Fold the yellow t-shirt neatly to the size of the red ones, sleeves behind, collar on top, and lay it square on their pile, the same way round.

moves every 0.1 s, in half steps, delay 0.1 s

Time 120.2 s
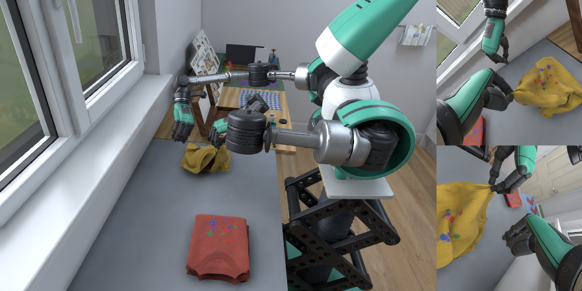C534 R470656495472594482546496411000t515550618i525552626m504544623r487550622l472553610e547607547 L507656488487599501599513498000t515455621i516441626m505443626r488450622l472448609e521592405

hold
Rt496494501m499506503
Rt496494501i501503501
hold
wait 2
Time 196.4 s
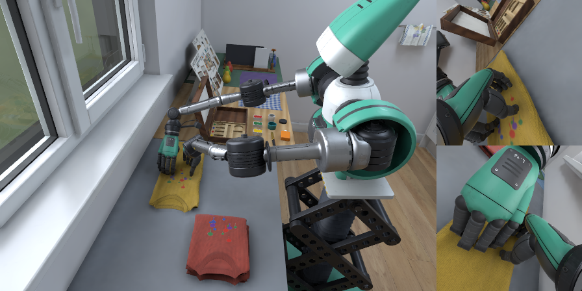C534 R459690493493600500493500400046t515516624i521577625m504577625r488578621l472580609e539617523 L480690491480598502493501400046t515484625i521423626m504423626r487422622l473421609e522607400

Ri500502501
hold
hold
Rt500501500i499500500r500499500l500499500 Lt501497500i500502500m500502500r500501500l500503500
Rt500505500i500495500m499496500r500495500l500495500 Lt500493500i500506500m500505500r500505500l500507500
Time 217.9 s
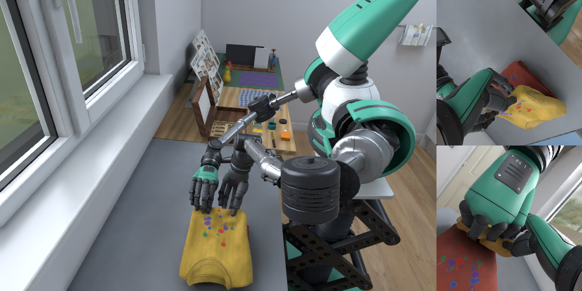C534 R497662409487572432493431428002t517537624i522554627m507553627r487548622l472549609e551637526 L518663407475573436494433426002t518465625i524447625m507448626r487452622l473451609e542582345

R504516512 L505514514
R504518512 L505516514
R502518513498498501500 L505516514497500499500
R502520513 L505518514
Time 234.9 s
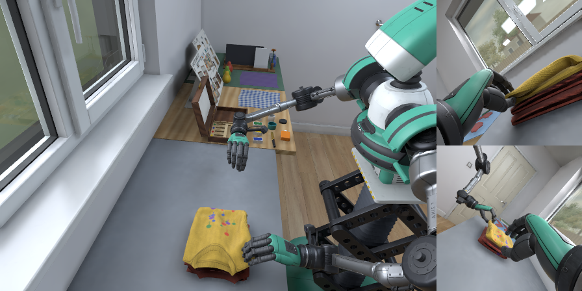C534 R526660459492572431499430428028t515526624i521568625m504569625r487569621l472571609e600632547 L529677380415553502553585499006t515464625i521441625m504445626r487444622l472443609e602610326

Lt500494500i500505500m500506500r500505500l500505500
L500500500t500493499i500505500m500507499r500505500l500506500
Lt500491499i500506500r500505500
Lt500496499i500507499r500504500
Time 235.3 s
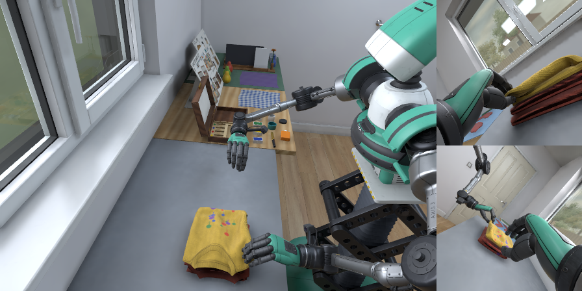C534 R526660459492572431499430428028t515526624i521568625m504569625r487569621l472571609e600632547 L528677380415553502553585499001t515463626i521445626m504449627r487450622l472450610e602610326

Li500508498m500504498
Lt501481493i499510496m501507496
Lt503468486i498515493m501510494
Lt505458479i497520490m502513493
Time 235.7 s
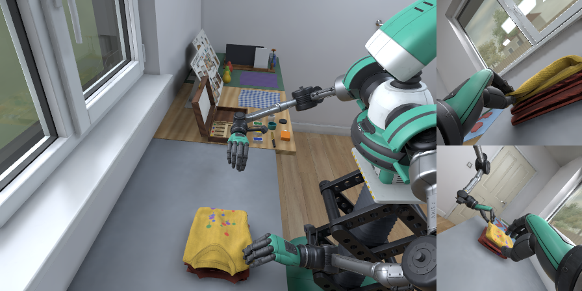C534 R526660459492572431499430428028t515526624i521568625m504569625r487569621l472571609e600632547 L528677380415553502553585499000t515463626i522448626m503450627r487453622l472451609e602610326

hold
hold
L498498501
L497496499500498500500
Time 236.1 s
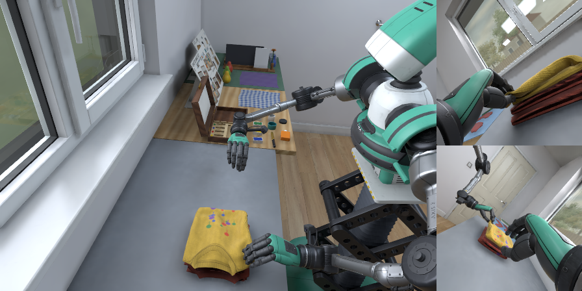C534 R526660459492572431499430428028t515526624i521568625m504569625r487569621l472571609e600632547 L528677380415553502553585499000t515461625i522447626m502451626r487453622l472451609e602610326

L496494501
L496494501
L493494500
L492494498500498500500
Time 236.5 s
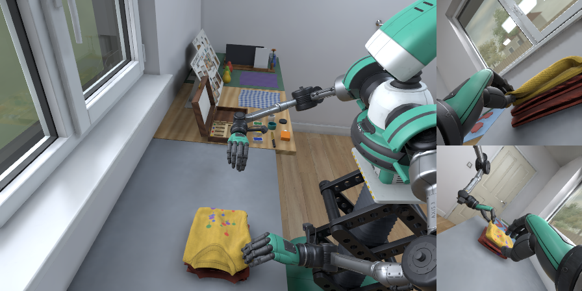C534 R526660459492572431499430428028t515526624i521568625m504569625r487569621l472571609e600632547 L527676380415553502553585500000t515461625i522447626m502451626r487453622l472451609e601610326

L490494500
L488496501500498500500
L486498500498496501500
L486498500
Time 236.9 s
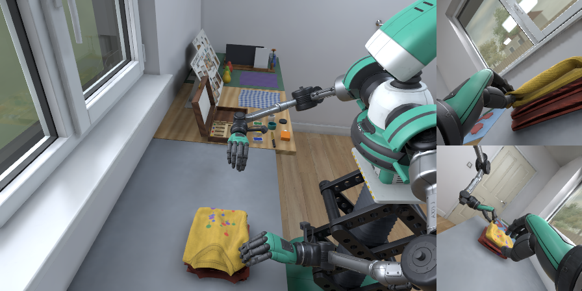C534 R526660459492572431499430428028t515526624i521568625m504569625r487569621l472571609e600632547 L524675380415553499553585500000t515461625i522447626m502451626r487453622l472451609e601610326

L484498501500496500500
L483498500500496500500
L483498500500496500500
L483500500500496500500
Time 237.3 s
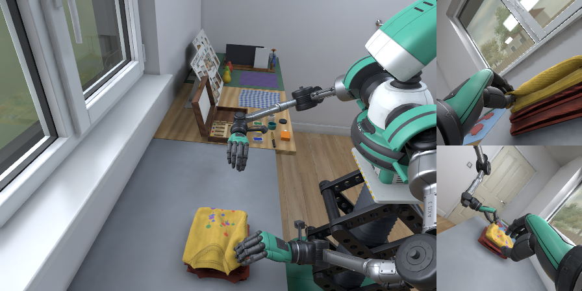C534 R526660459492572431499430428028t515526624i521568625m504569625r487569621l472571609e600632547 L521675380415553498553585502000t515461625i522447626m502451626r487453622l472451609e599611327

L486500500
L487500499500498500500
hold
hold
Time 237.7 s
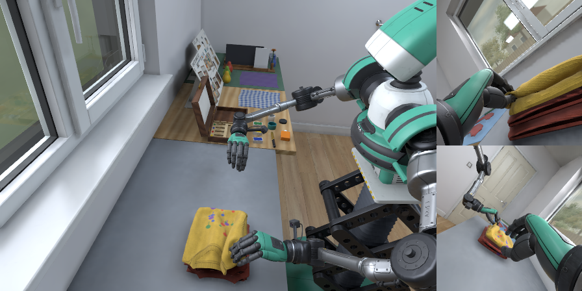C534 R526660459492572431499430428028t515526624i521568625m504569625r487569621l472571609e600632547 L519675380415553496553585503000t515461625i522447626m502451626r487453622l472451609e598612328

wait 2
L498498501t504466483i498517492m502508495r500498500l500498500
L498496501t502485493i499502498m501496498r499489501l499490501
L497494499t501506498i501488500m501486499r500485500l499483501
L497494499t501513499i503489499m501487499r500483500l500482500
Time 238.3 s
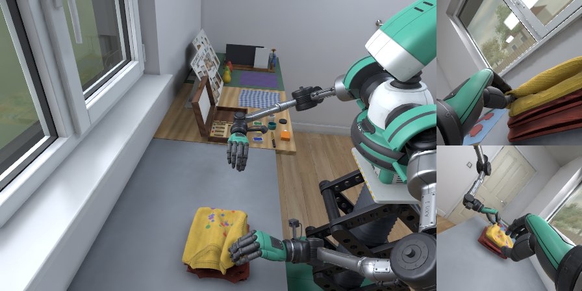C534 R526660459492572431499430428028t515526624i521568625m504569625r487569621l472571609e600632547 L519675380415553496553585503000t515459624i520443626m503446625r487444622l471442610e598611328

L497494499t500517501i502488499m502485500l501489499
L497496499t500511501i500493499m501491500r500493500l501494499
L497496499t500504500i500498500m501496500
L497496499
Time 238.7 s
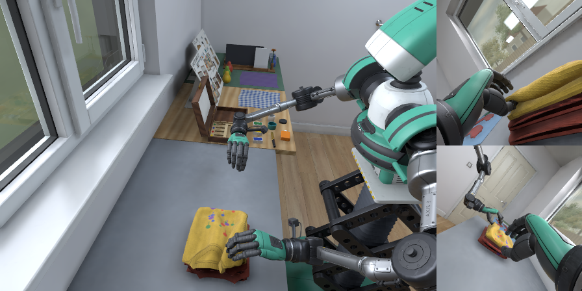C534 R526660459492572431499430428028t515526624i521568625m504569625r487569621l472571609e600632547 L518674380415553496553585503028t515474624i521432625m504432625r487432622l472430609e598611327

L497494499t500499500
L497494499
hold
hold
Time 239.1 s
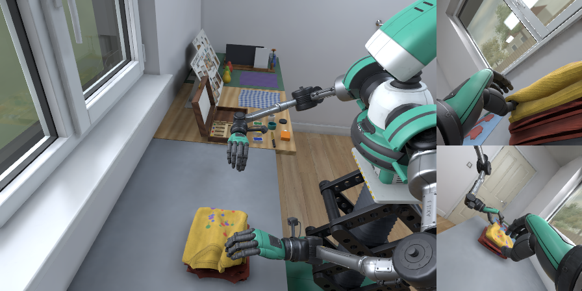C534 R526660459492572431499430428028t515526624i521568625m504569625r487569621l472571609e600632547 L517673380415553496553585503026t515474624i521433625m504432625r487432622l472430609e598611327

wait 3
L497500499499498491500
L496498501499498484500
L496498501501500477500
L494498502502500474500
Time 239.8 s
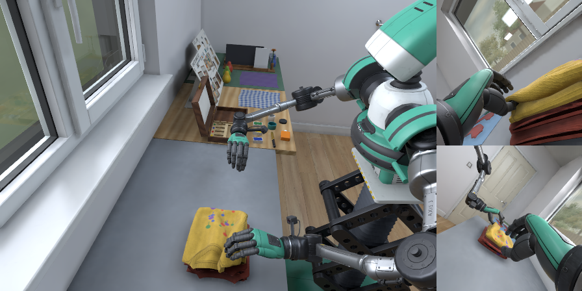C534 R526660459492572431499430428028t515526624i521568625m504569625r487569621l472571609e600632547 L517673380421561495561580503026t515474624i521433625m504433625r487432622l472430609e600608326

L493498500501500470500
L492498498501500470500
L492498498502500467500
L493498500502500467500
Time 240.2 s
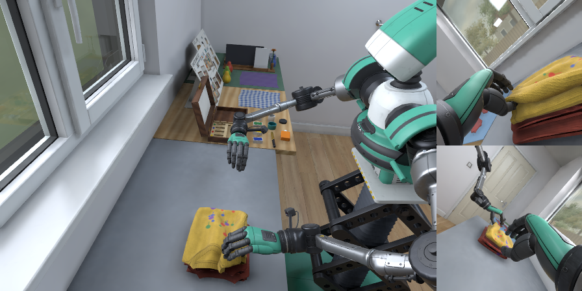C534 R526660459492572431499430428028t515526624i521568625m504569625r487569621l472571609e600632547 L516674380433574496574567504026t515474624i521433625m504433625r487432622l472430609e603604324

L494500502503500469500
L494500499502500472500
L494500499501500477500
L496500501501500480500
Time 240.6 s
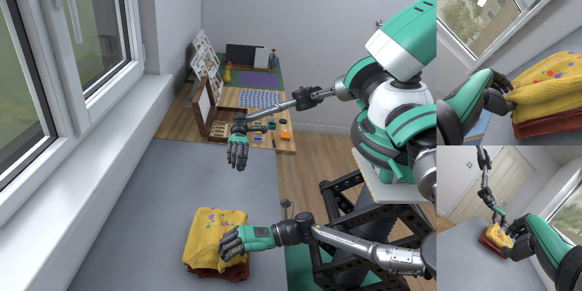C534 R526660459492572431499430428028t515526624i521568625m504569625r487569621l472571609e600632547 L515674380450587497587550505026t515474624i521433625m504433625r487432622l472430609e604601323

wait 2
L499498498
hold
Lt500498500i500502500m500502500r500504500l500503500
L503500501500502500500t500496500i500505500m500504500r500506500l500505500
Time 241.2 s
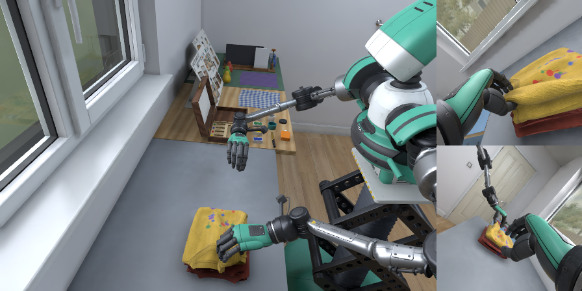C534 R526660459492572431499430428028t515526624i521568625m504569625r487569621l472571609e600632547 L515674380456590497590544505026t515474624i521433625m504433625r487432622l472430609e604601323

L506502501t500496500r500506500l500505500
L507502500t500496500i500505500m500504500r500506500l500505500
L507502500t500496500i500505500m500504500r500506500l500506500
L507502500501500504500t500496500i500505500m500504500r500506500l500506500
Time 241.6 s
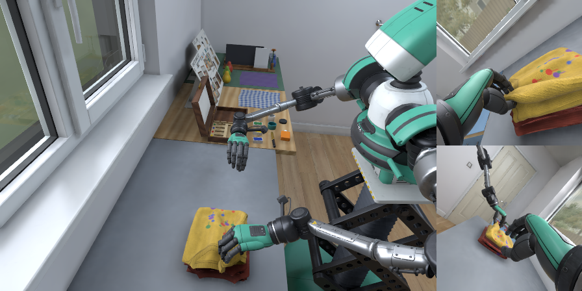C534 R526660459492572431499430428028t515526624i521568625m504569625r487569621l472571609e600632547 L516675380456590498590544504016t515469624i521438625m504437625r487440622l472436609e605601323

L508502502501500509500t500496500i500505500m500504500r501506500l501506500
L510502500499500516500t500496500i500505500m500504500r501506500l501506500
L510502500498500521500t500495500i500506500m500504500r500506499l500506500
L510502500499500527500t500495500i500506500m500504500r500506499l500506500
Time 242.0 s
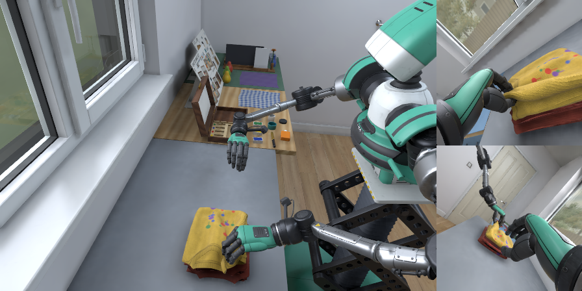C534 R526660459492572431499430428028t515526624i521568625m504569625r487569621l472571609e600632547 L517675380448585497585553504006t515465625i521444626m504443625r488448622l473445609e605602323

L510502500500500532500t500495500i500507499m500505500r500505500l500506500
L508502502499500534500t500493500i500508498m500505500
L506502501498500536500m500506500
L506502501498500533500t500496499i499504499m500506500e476522514
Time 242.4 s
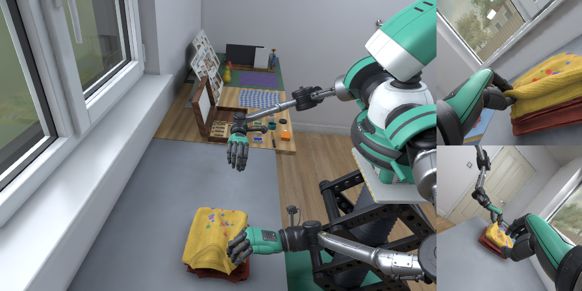C534 R526660459492572431499430428028t515526624i521568625m504569625r487569621l472571609e600632547 L518675380432573497573569503003t515464626i522447627m504446626r488453622l472451610e603606324

L506502501499500530500m500508499
L503500501500500524500t501485495i499508497m500505497
L504502499500500517500t503471489i498515494m500507495
Lt505459481i498521490m501510493
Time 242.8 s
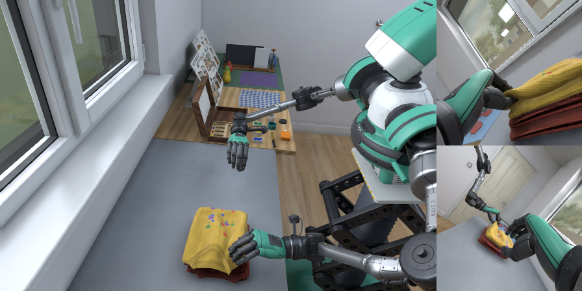C534 R526660459492572431499430428028t515526624i521568625m504569625r487569621l472571609e600632547 L519675380418557497557582503001t515464626i521447626m504447627r488453622l472451609e599610327

L502500499498500504500t505458479i498523489m501512493
L500500500i499524489
hold
hold
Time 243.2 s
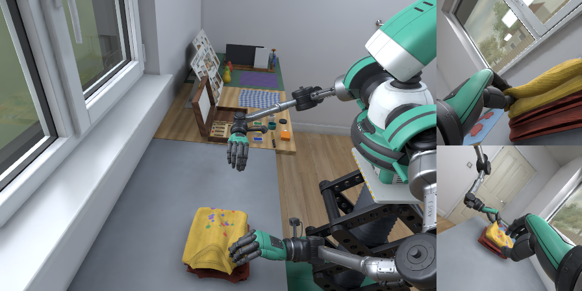C534 R526660459492572431499430428028t515526624i521568625m504569625r487569621l472571609e600632547 L519675380417556496556583502000t515460625i522446627m502447626r488453622l472451609e599611327

Lt505462480
hold
L503500501
L506500501501502502500
L510502500501504504500
L512502499500504507500
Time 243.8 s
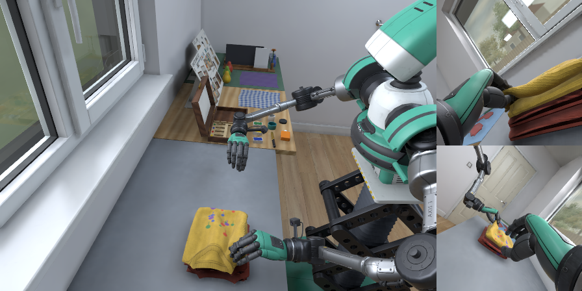C534 R526660459492572431499430428028t515526624i521568625m504569625r487569621l472571609e600632547 L520675380416554498554584501000t515459625i522446627m502447626r488453622l472451609e599611327

L512502499500504507500
L510502500500504507500
L510504500500506507500
L511502502500506507500
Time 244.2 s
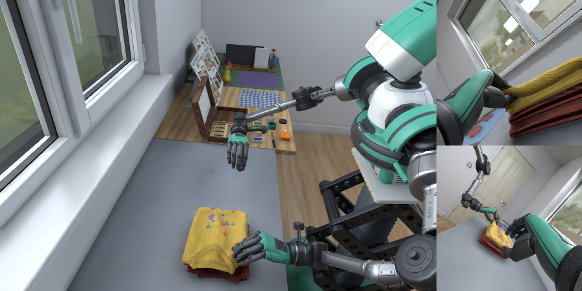C534 R526660459492572431499430428028t515526624i521568625m504569625r487569621l472571609e600632547 L522675380414550500550586500000t515459625i522446627m502447626r488453622l472451609e599612327

L510502500
L507500500501502504500
L504500499
hold
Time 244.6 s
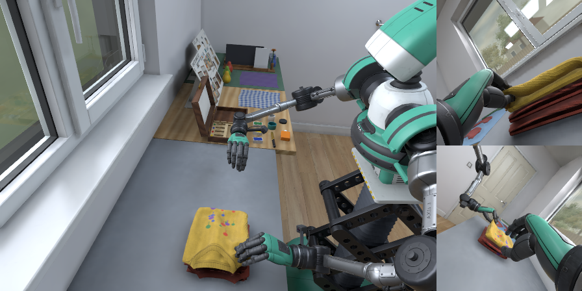C534 R526660459492572431499430428028t515526624i521568625m504569625r487569621l472571609e600632547 L523676381412548502548588499000t515459625i522446627m502447626r488453622l472451609e600612327

hold
L499498498498500501500i497525489m503511494
L497496499t503474488i498516493m502505496r499495500l499495500
L494494499t501496497i499500498m501494499r499488500l499489501
L494492499t500512499i499489499m501490498r499481500l499483500
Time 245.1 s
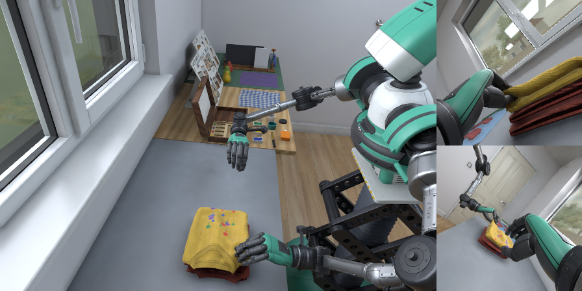C534 R526660459492572431499430428028t515526624i521568625m504569625r487569621l472571609e600632547 L523675380412547502547588499000t515459625i522444627m503445626r487448622l472446610e600612327

L497492499t500516500i499490498m501488499r500485500l500487500
L497494499t500517500i499487498m501489499r501491500l501494499
L497494499t500508500i500494499m500494500r501496500l501494499
L496494498t500501500i500498500m500499500
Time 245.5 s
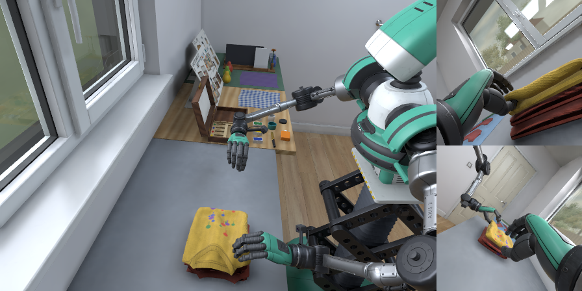C534 R526660459492572431499430428028t515526624i521568625m504569625r487569621l472571609e600632547 L522674380412547502547588499029t515475624i521431624m504432625r487433622l472434609e600612327

L498496497i500501501
L499498496l500499500
L498498494
L497498492
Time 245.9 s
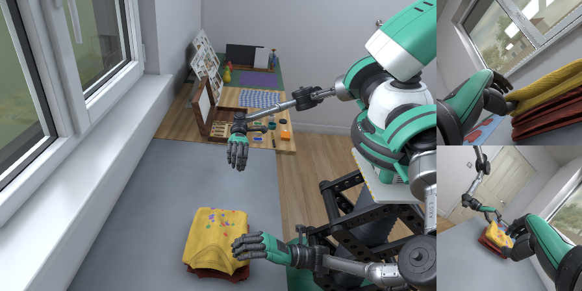C534 R526660459492572431499430428028t515526624i521568625m504569625r487569621l472571609e600632547 L522673379412547502547588499026t515474624i521432625m504433625r488432622l472430609e601611326

L498500490
L499500488
L500500486
L500502486
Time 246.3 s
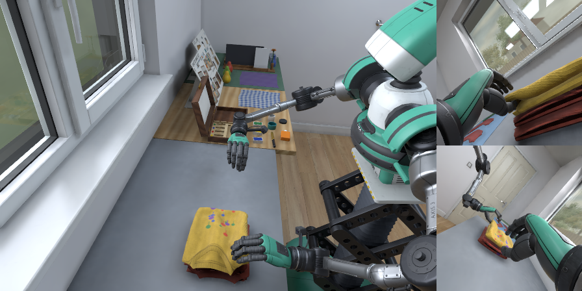C534 R526660459492572431499430428028t515526624i521568625m504569625r487569621l472571609e600632547 L521673377412547502547588499026t515474624i521432625m504433625r488432622l472430609e601610326

L499506484
L500508483
L501510480
L501510477
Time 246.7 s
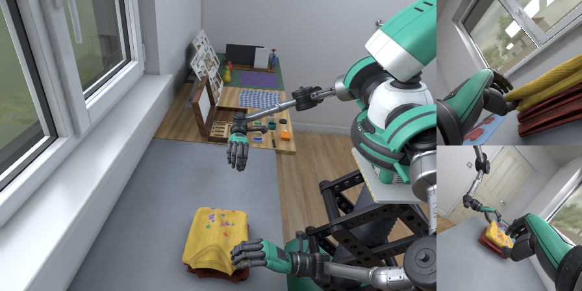C534 R526660459492572431499430428028t515526624i521568625m504569625r487569621l472571609e600632547 L521675373412547502547588499026t515474624i521432625m504433625r488432622l472430609e602610325

L501510477
L501508477
L501506477
L503504476
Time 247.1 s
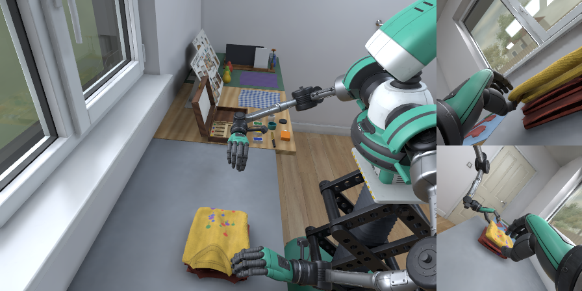C534 R526660459492572431499430428028t515526624i521568625m504569625r487569621l472571609e600632547 L521677368412547502547588499026t515474624i521432625m504433625r488432622l472430609e603610325

L506502477
L508500480
L512498479
L517496479
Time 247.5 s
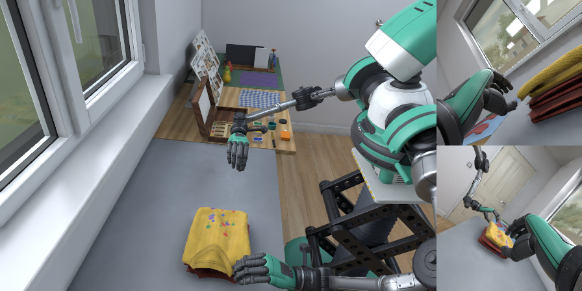C534 R526660459492572431499430428028t515526624i521568625m504569625r487569621l472571609e600632547 L523677363412547502547588499026t515474624i521432625m504433625r488432622l472430609e606608324

L521492481
L524492481
L523492484
L520492486
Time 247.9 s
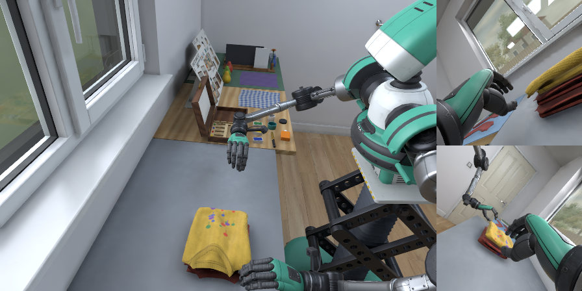C534 R526660459492572431499430428028t515526624i521568625m504569625r487569621l472571609e600632547 L527676360412547502547588499026t515474624i521432625m504433625r488432622l472430609e610606322

L513494494501500502500
L505498497
hold
hold
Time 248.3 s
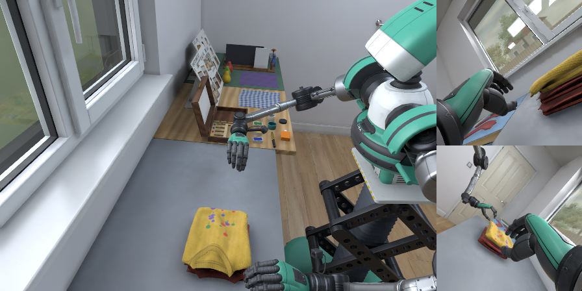C534 R526660459492572431499430428028t515526624i521568625m504569625r487569621l472571609e600632547 L529675359412547502547588499026t515474624i521432625m504433625r488432622l472430609e611605321

R501496504t500497500i500503500m500503500r500503500l500503500 L503492498499500498500t500503500i500497500m500497500r500497500l500497500
R501492509t500491500i500509500m500508500r500509500l500508500 L508486494t500509500i500492500m500491500r500491500l500491500
R501488512t500486500i500514500m500513500r500513500l500513500 L512482492499500496500t500514500i500486500m500486500r500489500l500487500
R502486513t500483500i500517500m500516500r500514501l500516500 L513480491t500517500i500483500m500483500r500487500l500483500
R503484515t500486500i500513500m500513500r500513500l500512499 L513476491501500494500t500514500i500486500m500486500r500486500l501489500
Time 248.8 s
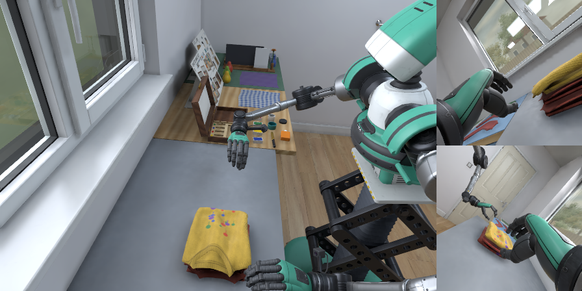C534 R526658461492572431499430428049t515515625i521579625m504579625r487579621l472582609e601632548 L530673358413549502549587499047t515484624i521422626m504422625r488423622l472419609e615601320

R503484518 L513474491501500494500
R503482518 L514472488499500496500l500498499
R501482519t500499500 L516472489499500496500
R501482519 L516472489500500493500e544470494
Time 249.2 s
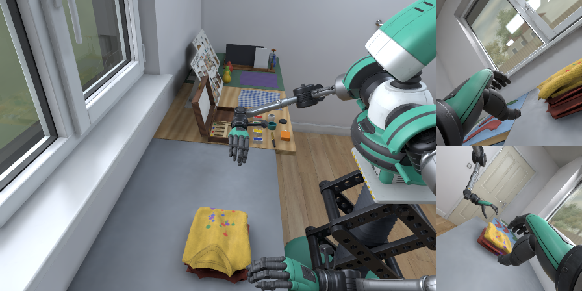C534 R527655464491572431499430428070t515504625i521589625m504589625r487589621l473588610e602630551 L533667356414552502552586499069t515495624i521411626m504411625r488411622l473410609e622596318

R503484518 L516472489500500493500l500501500e548474496
R503484518 L515474487499502496500
R503482518 L514472488499502496500l501501501
R501486516 L515478490501500494500
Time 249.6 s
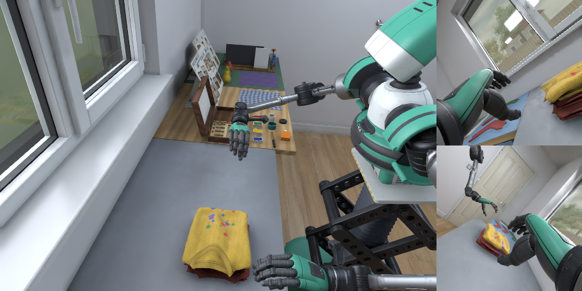C534 R527651468491572431499430428070t515504625i521589625m504589625r487590621l473588610e603628553 L537662353417555502555583498070t515496624i521411626m504411625r488411622l472411609e631590318

R500486514 L513478491501500494500
R500488514l499504499 L512480492l500499500
R502490510 L508484494501500497500
R502494506 L505490497
